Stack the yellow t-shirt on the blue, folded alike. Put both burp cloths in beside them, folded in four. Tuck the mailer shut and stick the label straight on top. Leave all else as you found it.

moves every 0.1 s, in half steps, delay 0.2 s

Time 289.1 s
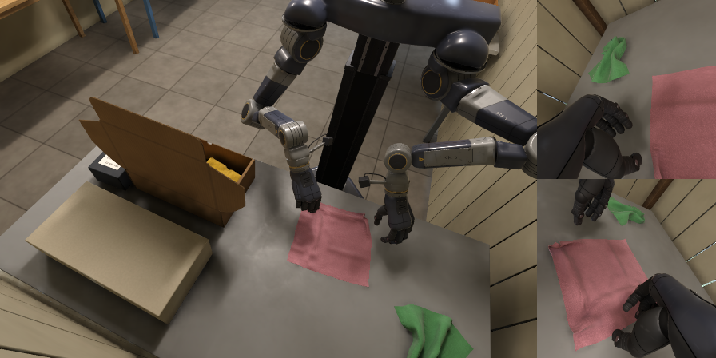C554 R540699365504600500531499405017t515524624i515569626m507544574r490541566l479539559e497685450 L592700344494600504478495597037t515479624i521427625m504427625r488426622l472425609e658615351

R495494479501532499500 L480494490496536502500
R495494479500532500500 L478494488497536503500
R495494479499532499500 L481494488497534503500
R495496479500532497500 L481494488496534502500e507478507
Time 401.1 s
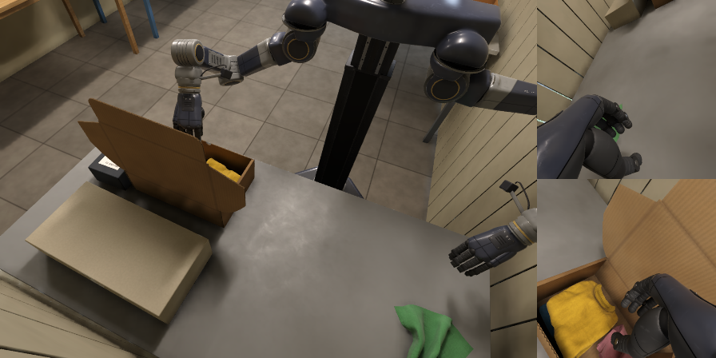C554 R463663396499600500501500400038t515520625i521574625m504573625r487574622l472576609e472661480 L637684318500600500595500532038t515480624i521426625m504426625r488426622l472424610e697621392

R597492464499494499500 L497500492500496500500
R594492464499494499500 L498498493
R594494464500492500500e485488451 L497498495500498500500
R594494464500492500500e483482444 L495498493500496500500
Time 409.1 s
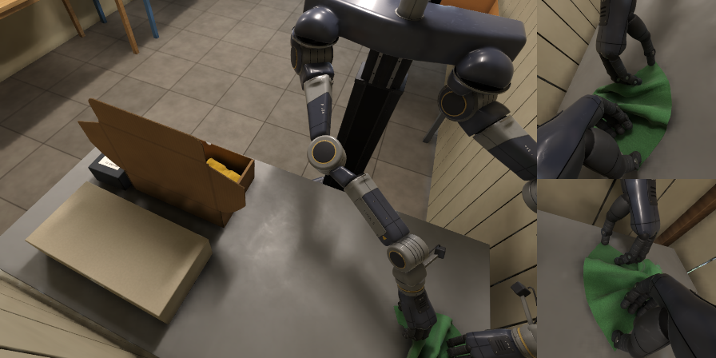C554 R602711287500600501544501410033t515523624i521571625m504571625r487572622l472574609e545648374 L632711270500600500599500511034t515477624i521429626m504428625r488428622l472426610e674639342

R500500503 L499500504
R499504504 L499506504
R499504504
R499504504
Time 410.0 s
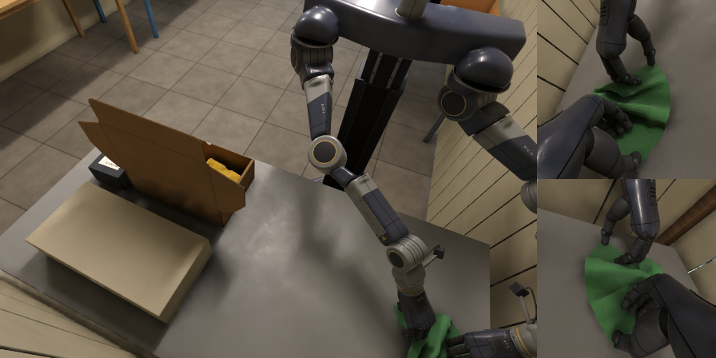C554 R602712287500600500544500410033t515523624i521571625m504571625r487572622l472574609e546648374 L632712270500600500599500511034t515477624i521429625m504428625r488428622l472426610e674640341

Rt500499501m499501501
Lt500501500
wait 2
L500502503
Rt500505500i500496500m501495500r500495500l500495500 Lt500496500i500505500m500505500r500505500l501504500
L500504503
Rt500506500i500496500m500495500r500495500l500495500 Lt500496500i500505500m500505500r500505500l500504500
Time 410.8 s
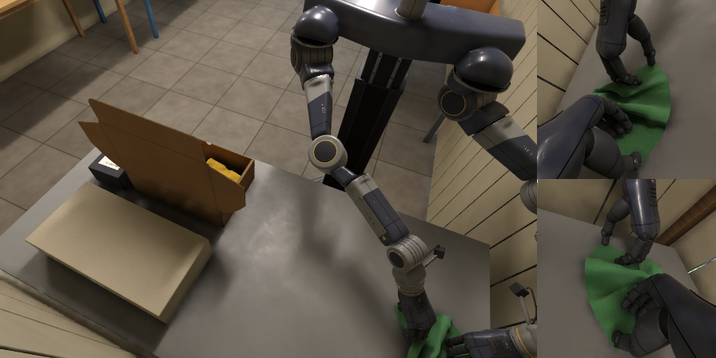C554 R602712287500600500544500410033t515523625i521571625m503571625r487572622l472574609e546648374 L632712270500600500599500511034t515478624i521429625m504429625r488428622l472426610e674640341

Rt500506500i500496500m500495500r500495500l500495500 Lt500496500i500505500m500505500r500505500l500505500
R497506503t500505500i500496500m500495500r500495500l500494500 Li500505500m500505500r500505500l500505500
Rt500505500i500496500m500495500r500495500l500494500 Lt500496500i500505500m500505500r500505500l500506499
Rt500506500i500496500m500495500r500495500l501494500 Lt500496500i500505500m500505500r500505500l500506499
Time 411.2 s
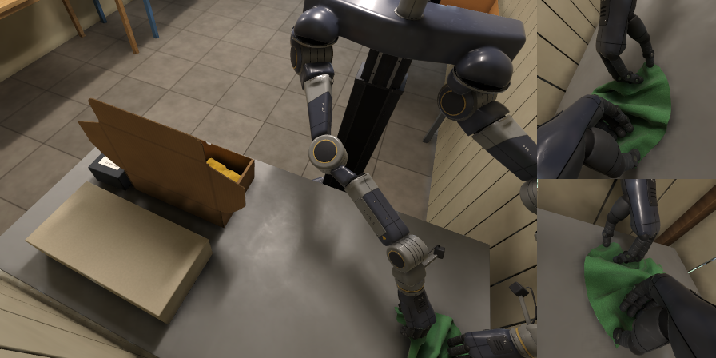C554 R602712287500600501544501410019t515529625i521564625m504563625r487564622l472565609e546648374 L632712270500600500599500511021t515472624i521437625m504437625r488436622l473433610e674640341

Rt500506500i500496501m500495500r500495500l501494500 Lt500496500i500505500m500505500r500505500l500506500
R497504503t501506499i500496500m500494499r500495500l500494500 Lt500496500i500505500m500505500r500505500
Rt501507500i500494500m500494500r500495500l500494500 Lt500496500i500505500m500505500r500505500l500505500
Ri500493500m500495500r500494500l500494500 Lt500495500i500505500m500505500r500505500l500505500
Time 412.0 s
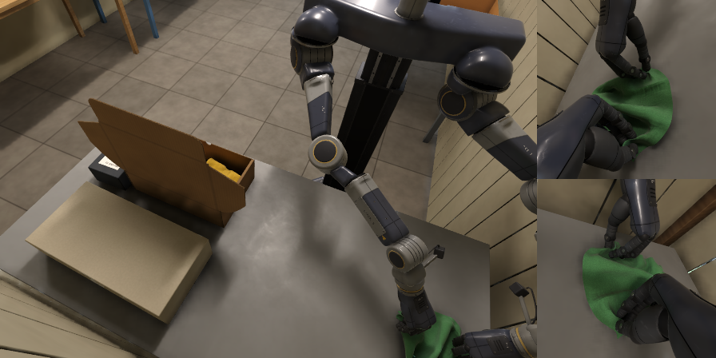C554 R602712287500600500544500410000t515538626i521554626m504551626r487550622l472550610e546648374 L632712270500600500599500511000t515464625i521448626m504449626r488449622l472447609e674640341

R496508504500500500500t502525491i499486495m501493496 L500504503t501491497i499506498m500503498
Rt504537482i498480491m501490494 Lt502476490i498514494m501507496
Rt505541478i497477489m501488493 Lt504463482i498520490m501511494
Lt505460480i498522489m501512494
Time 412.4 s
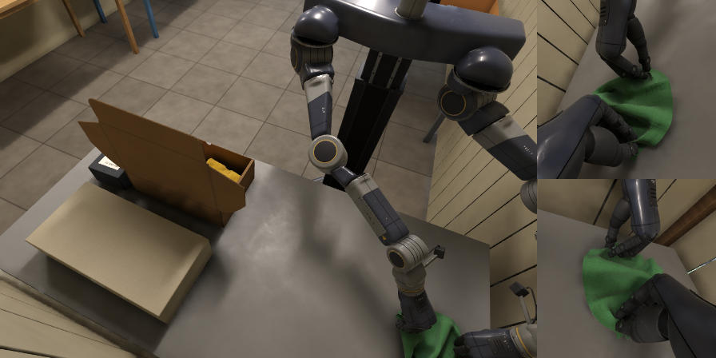C554 R602712287500600500545500410000t515539626i522553626m504551626r487547622l472549610e546648374 L632712270500600500599500511000t515464625i520450626m504450626r488453622l472451609e674640341

hold
Rt504537480
Rm503491496
hold
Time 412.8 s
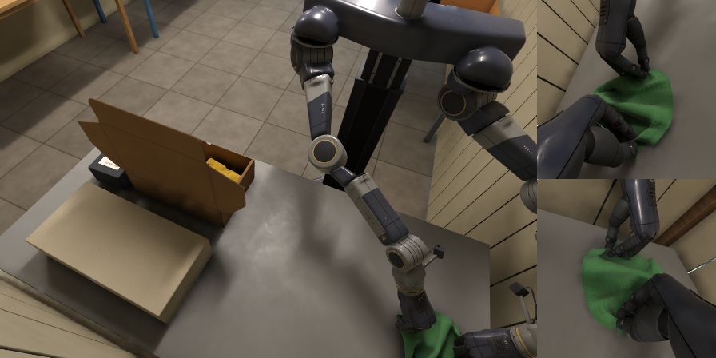C554 R602712287500600500544500410000t516542625i521554627m502547624r487547622l472549610e546648374 L632712270500600500599500511000t516463625i522449626m507451626r488453622l472451609e674640341

R497506506t504537480m501490495
L499506504
Rm497490494
hold
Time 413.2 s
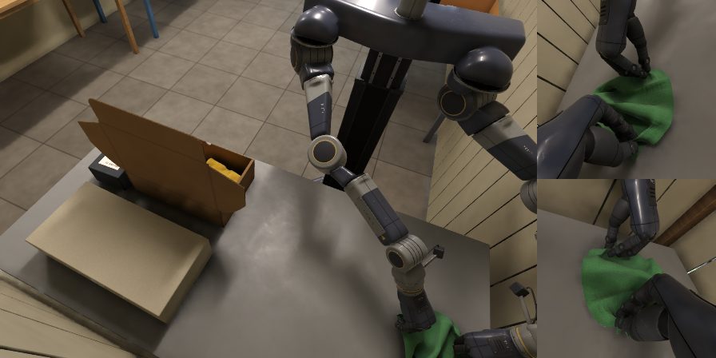C554 R602712287500600500544500410000t518542625i521554627m508549625r487547622l472549610e545649374 L632712270500600500599500511000t516463625i522449626m507451626r488453622l472451609e674640342

hold
hold
Ri498474488
R497508503
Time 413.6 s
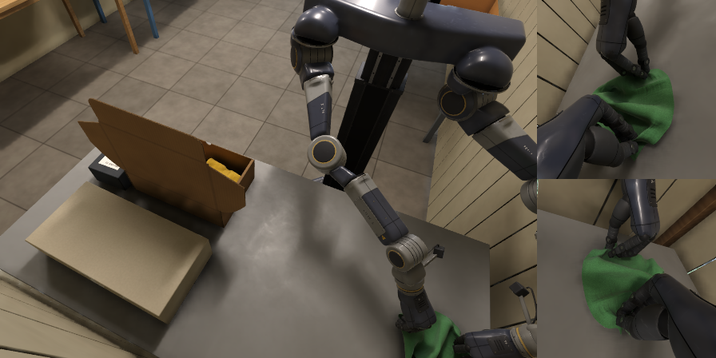C554 R602712287500600500545500410000t516550623i521555627m503545623r487547622l472549610e545649374 L632712270500600500599500511000t516463625i522449626m507451626r488453622l472451609e674640342

hold
hold
hold
R496496507t504529483 L499494504
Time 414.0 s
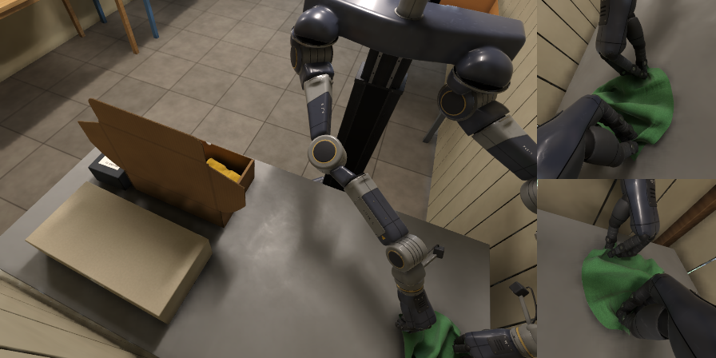C554 R602712287500600500545500410000t516550623i521555627m503545623r487547622l472549610e546648374 L632712270500600500599500511000t516463625i522449626m507451626r488453622l472451609e674640342

R495484509501502501500 L500482506501498499500
R496472507 L502472507500496500500
R499466510500502500500 L502468510500496500500
R498468511 L501470511
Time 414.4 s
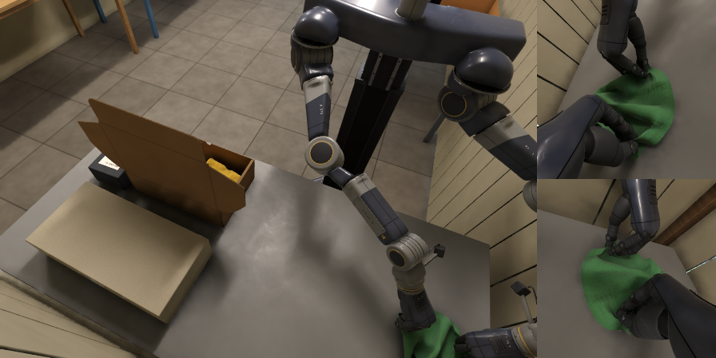C554 R602709288500600501544501410000t516550622i521556627m503545623r487547622l472549610e543649374 L632709270500600500599500513000t516463625i522449626m507450626r488453622l472451609e676639343

R496472510500502500500 L500474508500498500500
R496484504 L502484504
L500494503
hold
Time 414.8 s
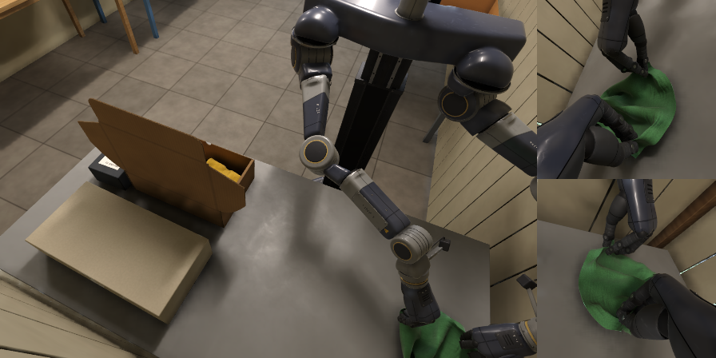C554 R601704289500600500542501409000t516550622i521556627m503545623r487547622l472549610e540648373 L633704272500600500599500514000t516463625i522449626m507450626r488453622l472451609e679637344

hold
hold
R493474507500502500500 L495474506500496500500
R488450511 L492452509500492500500e517472508
R482442511499504501500 L492442509500490500500e517464505
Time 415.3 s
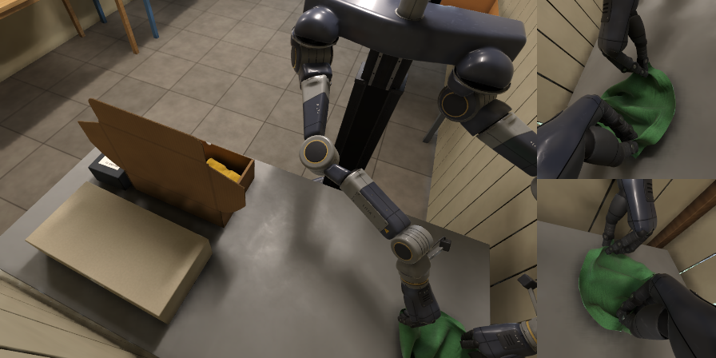C554 R601703289500600501542501409000t516550622i521556627m503545623r487547622l472549610e539647373 L633703272500600501599500514000t516463625i522449626m507450626r488453622l472451609e680636345

R482444511499504501500 L492444509500490500500
R484446512500504500500 L491446510500490500500
R485446511499504499500 L492446509500490500500
R486444509499504499500e481480494 L492444509500490500500
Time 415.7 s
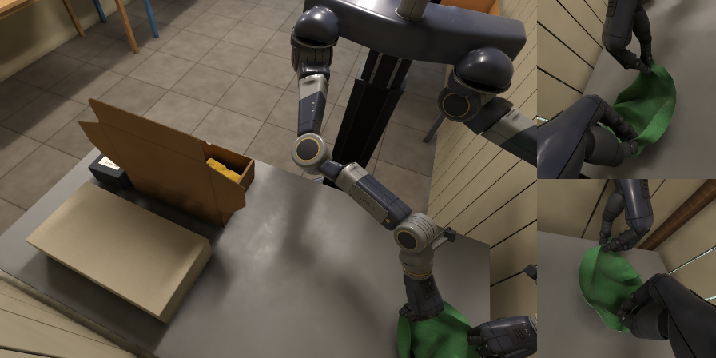C554 R598691291499600500540500408000t516550622i521556627m503545623r487547622l472549610e533645372 L631691273500600500598500522000t516463625i522449626m507450626r488453622l472451609e684628347

R484444509500504500500e483474492 L492444509500492500500
R477444511500506500500 L484444509499492501500e506466503
R470444513500506500500 L474444511500490500500e504462501
R465442512500506500500 L470442513500490500500e500462500
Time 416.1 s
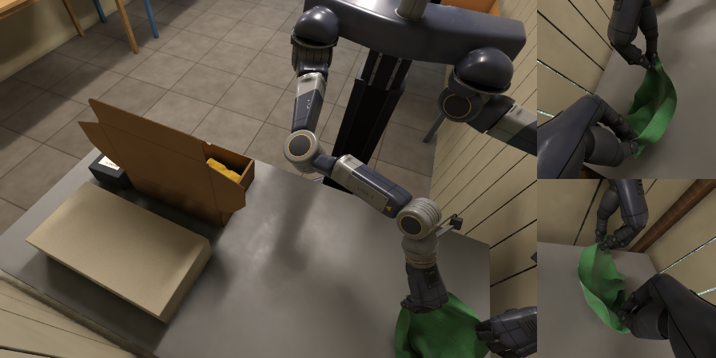C554 R595679293500600499536499407000t516550622i521556627m503545623r487547622l472549610e528640371 L629679275500600500596500528000t516463625i522449626m507450626r488453622l472451609e687621349

R465444512503506500500 L471442512500492500500
R467444510501506499500 L474442511500492500500
R467442510500506500500 L472444513500490500500
R467442510500506500500 L471442514500490500500e494462500
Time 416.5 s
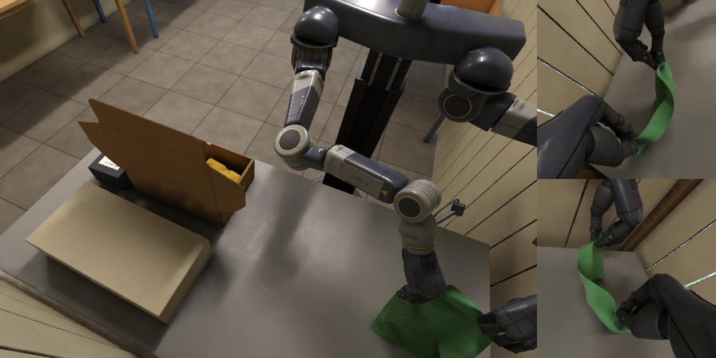C554 R586665295500600500531500405000t516550622i521556627m503545623r487547622l472549610e522636371 L622665277500600500593500536000t516463625i522449626m507450626r488453622l472451609e687613349

R465442512500506500500 L471442514500492500500e493458502
R467444513500506500500 L471442512500492500500e490470496
R464448510500506500500 L468446512500492500500e490492491
R457466512500504500500 L460468515500492500500e489514485
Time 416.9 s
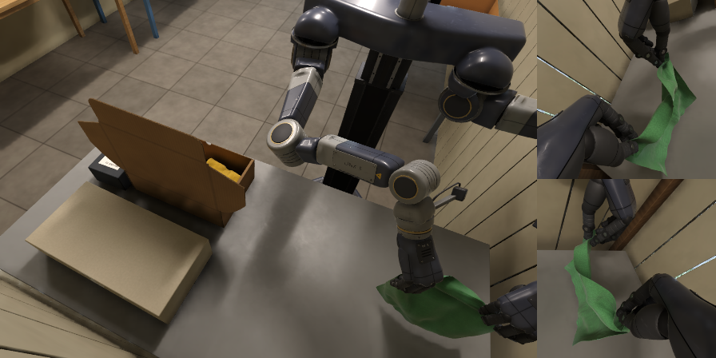C554 R579652297500600500527500404000t516551622i521556627m503545623r487547622l472549610e517631371 L616652279500600500591500543000t516463625i522449626m507450626r488453622l472451609e686605350

R446488516501504501500 L450488517e486516482
R443496516 L444496517500496500500e482498484
R441496517500502500500 L443496516499496501500e481500483
R443496519500504500500 L443496516499496501500e478512477
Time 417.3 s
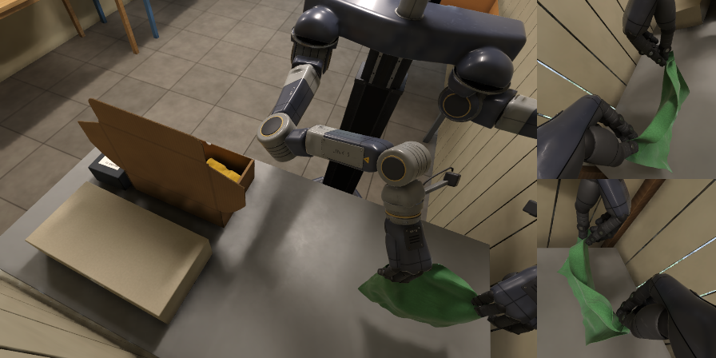C554 R568648299500600500524500403000t516551622i521556627m503545623r487547622l472549610e510631373 L606648282500600501588500547000t516463625i522449626m507450626r488453622l472451609e684606347

R443496519 L444496517500494500500e475510474
R444498517500502500500 L446496519e470510473
R443498516500502500500 L444496517499496499500e469508475
R441498517500502500500 L443496519500496500500
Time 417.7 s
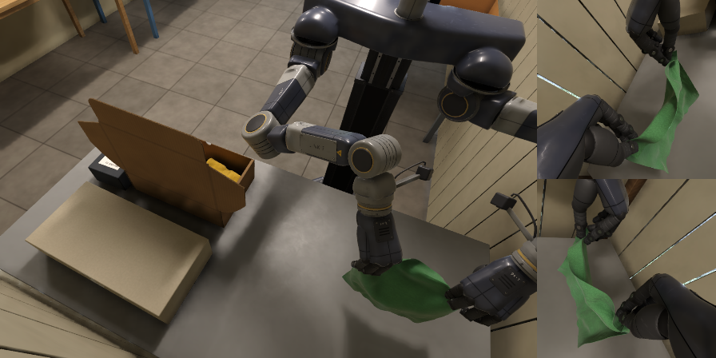C554 R556647303500600500522500402000t516551622i521556627m503545623r487547622l472549610e501633378 L594648285500600501587500550000t516463625i522449626m507450626r488453622l472451609e679607342

R446496516500504500500 L447496517499496501500
R467496510 L468498512
L490498505500498500500
hold
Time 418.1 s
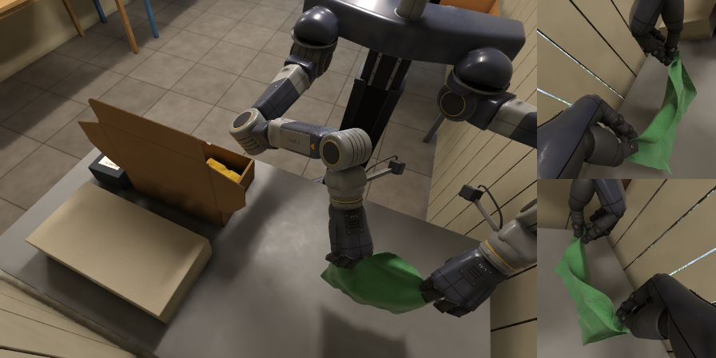C554 R545647305500600500519500402000t516551622i521556627m503545623r487547622l472549610e495635382 L583647288500600500586500552000t516463625i522449626m507450626r488453622l472451609e673607339

hold
hold
L499498504
hold
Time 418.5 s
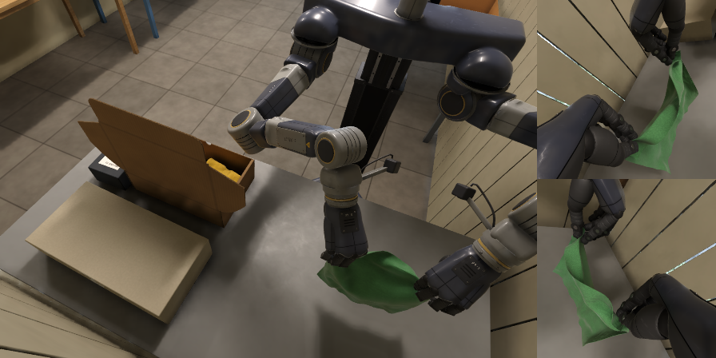C554 R545647305500600500520500402000t516551622i521556627m503545623r487547622l472549610e495635382 L583647288500600500585500552000t516463625i522449626m507450626r488453622l472451609e673607338

hold
hold
hold
hold
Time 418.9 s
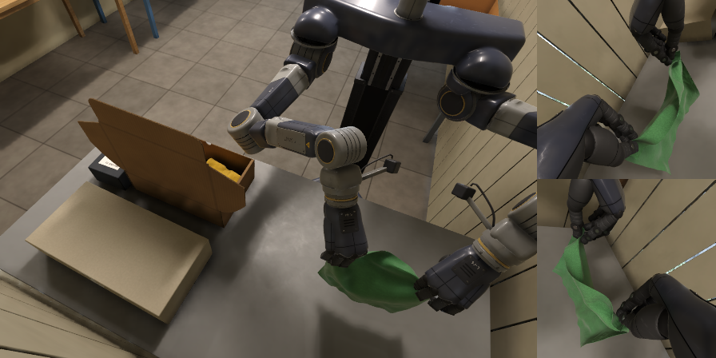C554 R545647305500600500519500402000t516551622i521556627m503545623r487547622l472549610e495635382 L583647288500600500585500552000t516463625i522449626m507450626r488453622l472451609e673607339

hold
R500500503
hold
hold
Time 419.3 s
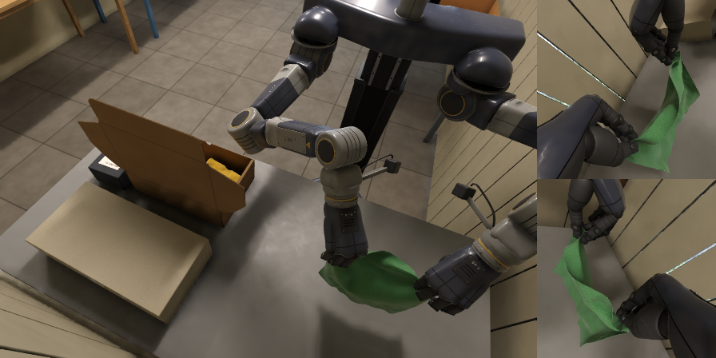C554 R545647305500600500519500402000t516551622i521556627m503545623r487547622l472549610e495635382 L583647288500600500585500552000t516463625i522449626m507450626r488453622l472451609e673607339

hold
hold
hold
hold
hold
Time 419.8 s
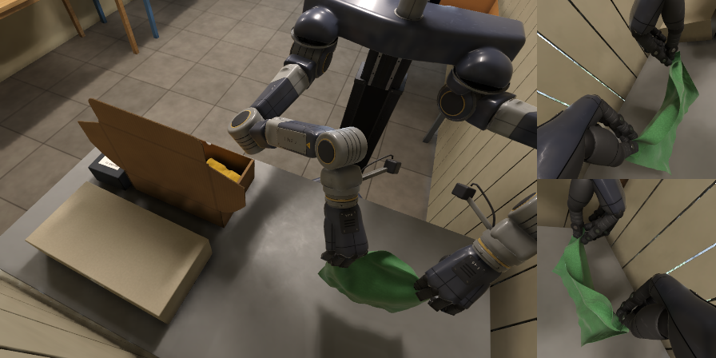C554 R545647305500600500519500402000t516551622i521556627m503545623r487547622l472549610e495635382 L583647288500600500585500552000t516463625i522449626m507450626r488453622l472451609e673607338

hold
R491516492500506500500 L497516492499494499500
R485534481500512500500e500510503 L492534479499486499500
R483542477500516500500 L490540475500484500500
R483538480499516499500 L493538478500486500500
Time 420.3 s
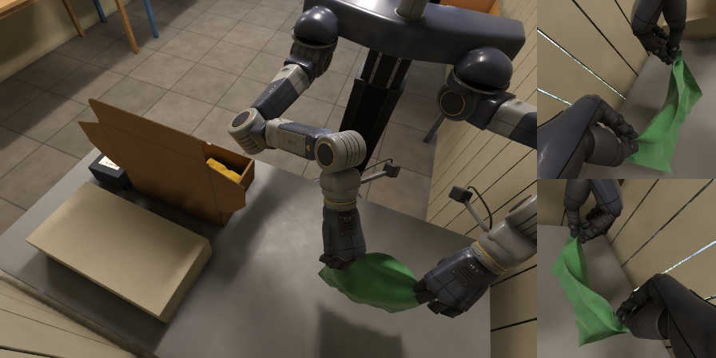C554 R543652302500600500514500401000t516551622i521556627m503545623r487547622l472549610e495636382 L582652285500600500582500558000t516463625i522449626m507450626r488453622l472451609e672607337

R494534495 L498534493e496506496
R502532510 L503530511
R505530518 L505530518497498500500
R505530518 L505530518
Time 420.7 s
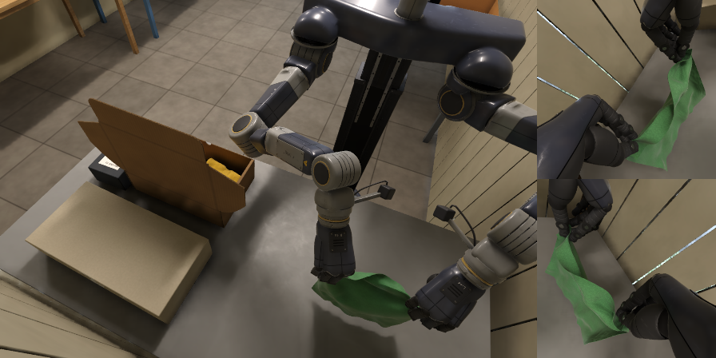C554 R542660301500600500508500400000t516551622i521556627m503545623r487547622l472549610e495640383 L582660283500600500579500562000t516463625i522449626m507450626r488453622l472451609e671609337

R504530517 L507530517500500500500
R504530517 L507530517
R508528521 L508528521
R511526526 L510526528
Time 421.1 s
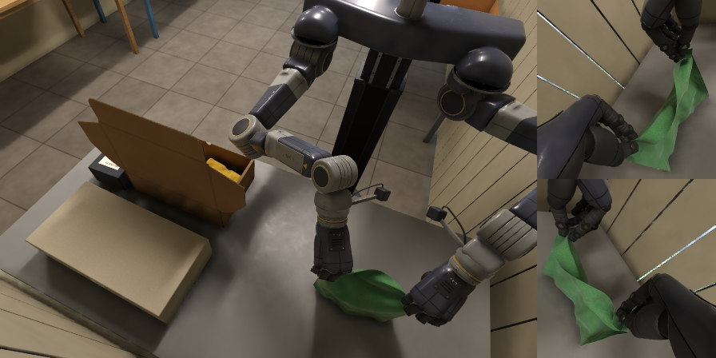C554 R543666304500600500508500400000t516551622i521556627m503545623r487547622l472549610e494646386 L584666286500600500579500562000t516463625i522449626m507450626r488453622l472451609e674613338

R510526531 L512524529e513504509
R510526531e494516513 L512524529
R510524528 L512524529
R512526529 L510526528
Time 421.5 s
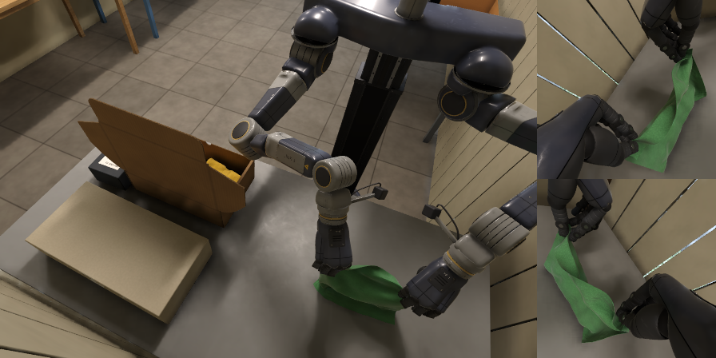C554 R546673310500600499508499400000t516551622i521556627m503545623r487547622l472549610e493651389 L586673293500600500579500562000t516463625i522449626m507450626r488453622l472451609e678614341

R512526529 L510526528
R512526529 L510526531
R512526529 L512524529
R510526531 L512524529e510506509
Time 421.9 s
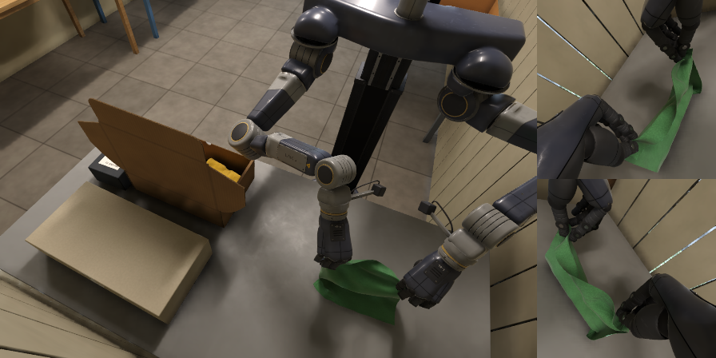C554 R549679315500600499508499400000t516551622i521556627m503545623r487547622l472549610e493656393 L589679298500600500579500562000t516463625i522449626m507450626r488453622l472451609e681617343

R512524532503500500500 L513524530501500499500
R512522532504500501500 L513522533503500497500
R513520533504500501500 L513520536504500496500
R513520533504500501500e500510508 L513520536
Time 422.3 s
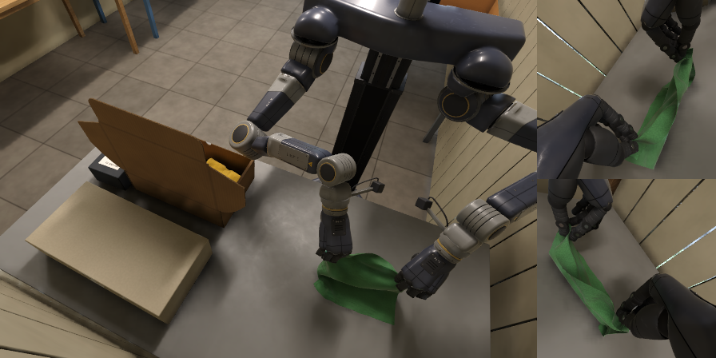C554 R552685323500600501508501400000t516551622i521556627m503545623r487547622l472549610e493660396 L592685305501600501578498562000t516463625i522449626m507450626r488453622l472451609e685619346

R515522535506500500500e499510510 L513522533503500497500
R513520536506500500500 L513522533504500496500
R512522535504500501500 L513520536503500494500
R513522533504500501500 L512520535501500496500e509500508
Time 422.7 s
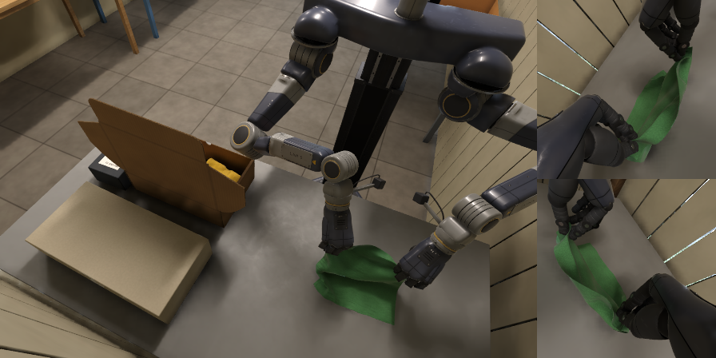C554 R554689329500600505508505400000t516551622i521556627m503545623r487547622l472549610e494663399 L595689312504600503579495562000t516462625i522449626m507450626r488453622l472451609e687620349

R515522535506500500500 L513520533503500497500
R515520535506500500500 L513520533504500496500
R513518533507500501500 L515518535505500494500
R513514533507500501500 L512516535504500493500
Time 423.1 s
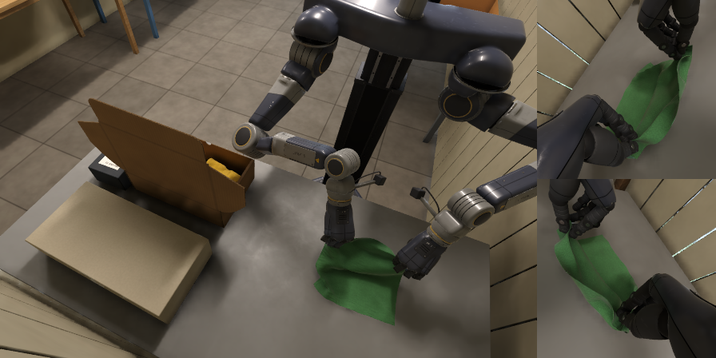C554 R558695338499600509508509401000t516551622i521556627m503545623r487547622l472549610e495666402 L598694320508600506578490562000t516462625i522449626m507450626r488453622l472451609e689621351

R515514535510500501500 L512514535505500491500
R515514535510500501500e505504497 L513512533507500493500
R513514533510500501500e503502497 L515514535507500493500
R514514532510500501500 L513514536507500490500
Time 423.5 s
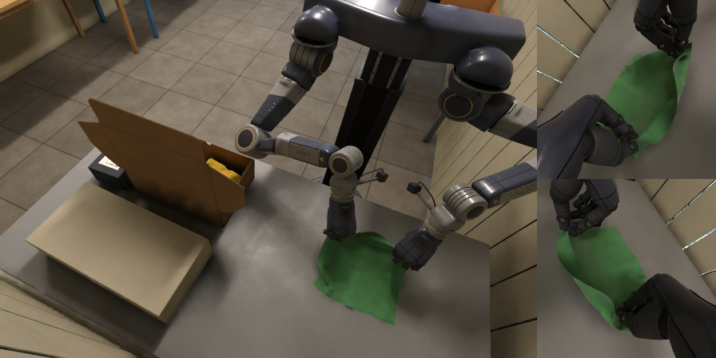C554 R561698345498599516508516402000t516551622i521556627m503545623r487547622l472549610e496668402 L602698327513599510577483561000t516462625i522449626m507450627r488453622l472451609e690622352

R515514535511500499500 L512512535507500490500m498513493
R512514532510500501500 L510514531507500493500e494500495
R505518515507500501500 L505518515504500496500e491502492
R499520499 L499520501503500497500i496524488
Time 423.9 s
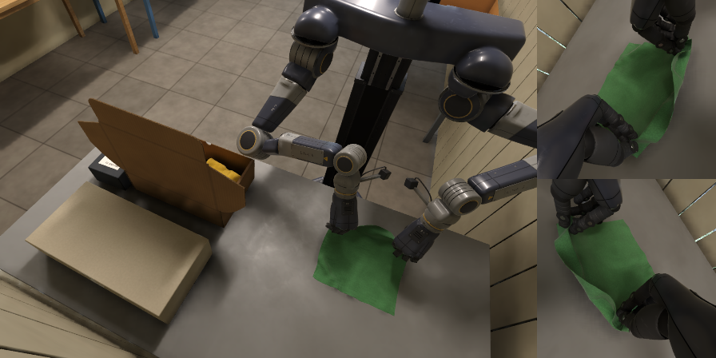C554 R564701352498597524508524403000t516551622i521556627m503545623r487547622l472549610e498670402 L604701334519597515576476560000t516461625i522448626m503453625r488453622l472451609e690622352

R495522493503500500500 L495522493503500497500t504463480
R495522493503500500500 L494522492
R495522493503500500500 L495522493500500497500
R495520493503500500500 L495520493500500497500
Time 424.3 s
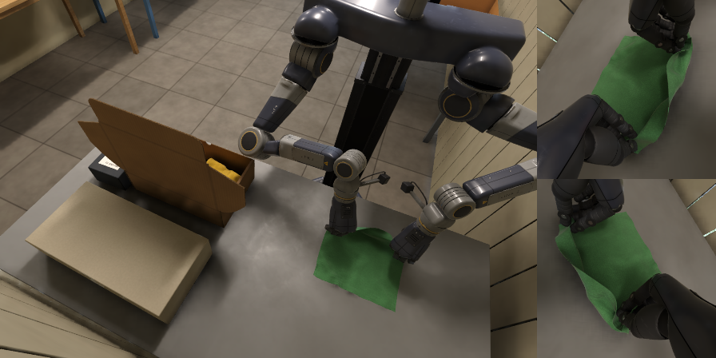C554 R564706350498597526508526404000t516551622i521556627m503545623r487547622l472549610e499671403 L604706332521596516576473560000t515461625i522448626m503454625r488453622l472451609e687624349

R497512497 L497512497
hold
hold
hold
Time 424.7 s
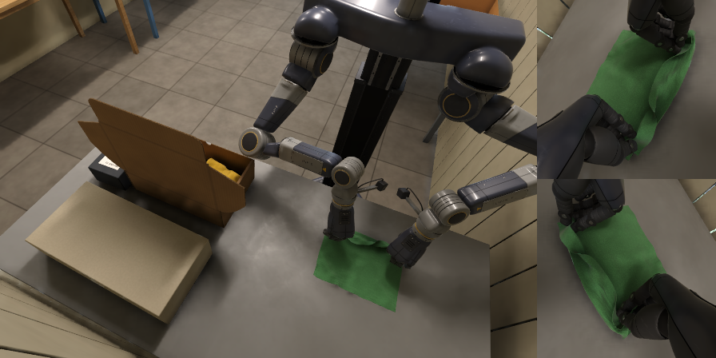C554 R563709349498596528508528404000t516551622i521556627m503545623r487547622l472549610e499671404 L603709331522596517575472560000t515461625i522448626m503454625r488453622l472451609e686626348

R499500501
hold
hold
R501500511494498500500 L506500508499502504500
R503500521487496499500 L511500515495502509500
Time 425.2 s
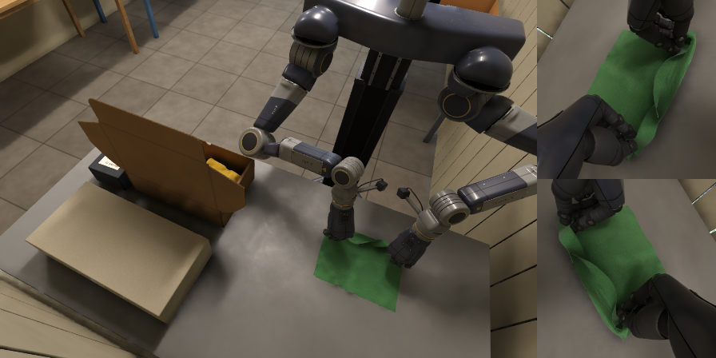C554 R563709349498596527508527404000t516551622i521556627m503545623r487547622l472549610e499671404 L603709331522596517575472560000t515461625i522448626m503454625r488453622l472451609e686626348

R503500524486496498500 L514500520492502512500
R503500524487496499500 L513498522492504512500
R502500515493498499500 L506500514
L502500504
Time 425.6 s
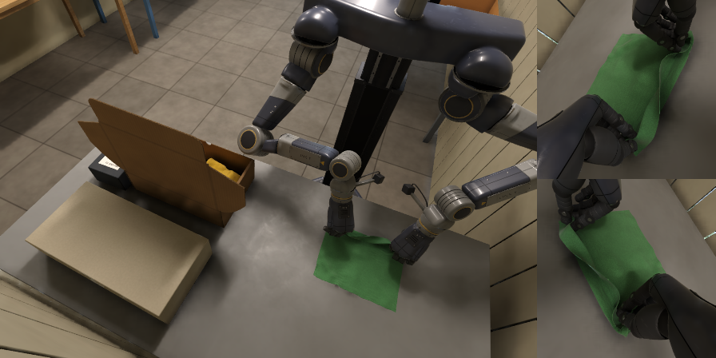C554 R564709353498598517511517402000t516551622i522556627m503545623r487547622l472549610e497674410 L606709335514598511579482559000t515461625i522448626m503454625r488453622l472451609e693628356

R499500501 L499500501500500500500
hold
hold
hold
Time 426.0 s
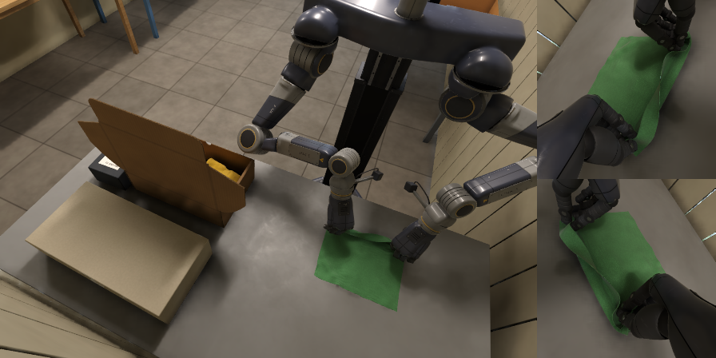C554 R564709353498598517511517402000t516551622i522556627m503545623r487547622l472549610e497675411 L606709335514598511579482559000t515461625i522448626m503454625r488453622l472451609e693628357

R502500507497502500500t503527484i498476490m502494497r500501500l500501500 L503500505497498503500t504464481i497523489m502508495r500499500
R503500511496504499500t502513492i499487495m501501499r500506500l499505500 L503502508496498504500t502477489i498512494m502501497r499494500l499495500
R502500513496504499500t500491500i500500497m501513501r499517502l498516501e498502509 L505502512496496504500t500498497i499496499m501488500r499488500l499489501
R502500513494504500500t498478502i500506498m500520502r500516500l500516500 L503502511t500511500i499490500m501484501r500483500l500483500
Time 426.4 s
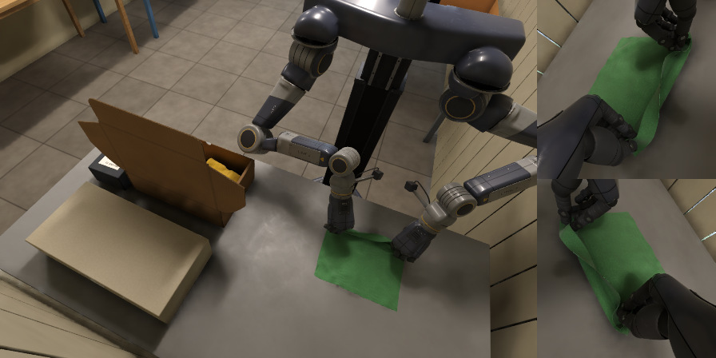C554 R564710355499599516509516402000t517551622i522557627m504546623r487551622l472552610e497676412 L607710336512599509579485560000t515460624i521447626m503451625r487450622l472448609e694629359

R504502514t497475503i499510499m500519502r501511500 L503500511497498503500t500514501i500485500m501486500r501487500
R504502514497502500500t498481502i499507500m500512501r501505499l501506499 L504500514i500489499m501489500
R505500515t500494501m500503500r500502499l501503499 L505500515499500501500t500505500i500496499m500496500l501497500
R506498514497500500500t500501500m500499500 L505498515497500500500t500501500i500501500
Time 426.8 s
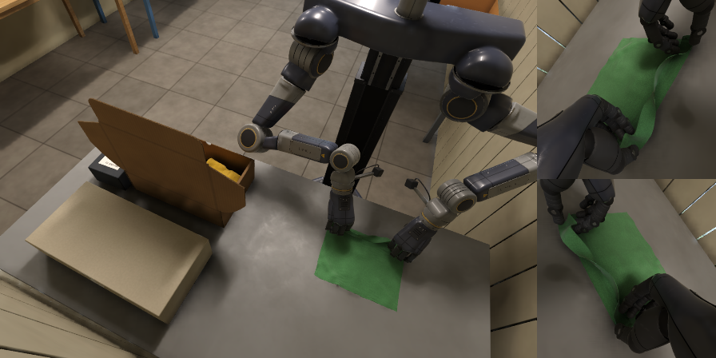C554 R565710357499599513507513401023t515528624i521565626m504566625r488565622l472566609e497676414 L608710338510599508578487561022t515471624i521434626m504435625r488435622l472434609e697632364

R506500514 L505498515499500501500l500499500
R504500514499500499500 L504500514499500501500
R504500514499500499500 L504500514499500501500
R505500515497500500500 L505500515499500501500
